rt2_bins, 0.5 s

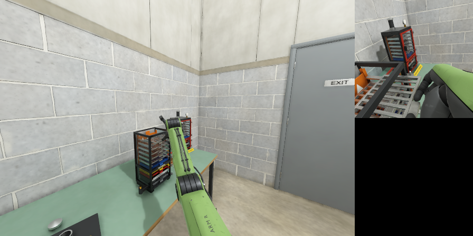R 674 -575 1072, 67 6 -74, 11 -99 2, 15, tips 19 24 108, 18 64 109, 7 43 66, -10 38 59. Base. Head -47 8. Camera 113 -69 1319, 67 -73 -14, -74 -68 0

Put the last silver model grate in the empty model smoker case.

0 156 131 125 130 106 127 255 128 128 128 128 128 128 128 128 128 128 128 128 128 128 128 128 128
